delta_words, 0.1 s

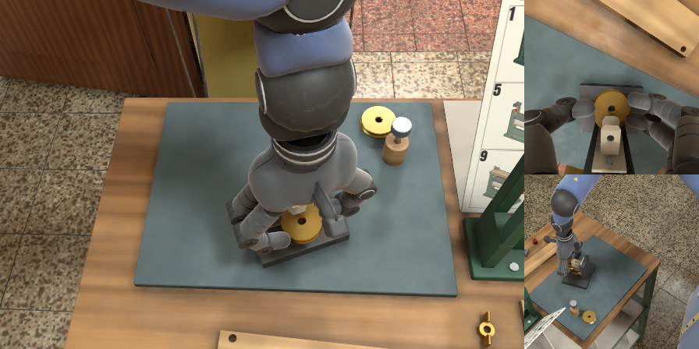R 10 574 267, -1 100 0, -95 -1 -31, 42, tips 0 -34 158, 15 31 160, -15 30 160. Camera 642, -6 86 51, 100 7 0

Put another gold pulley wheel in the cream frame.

R left 5 down 1 away 15 tipaway 0 close 15t500510496i500491496m500491496
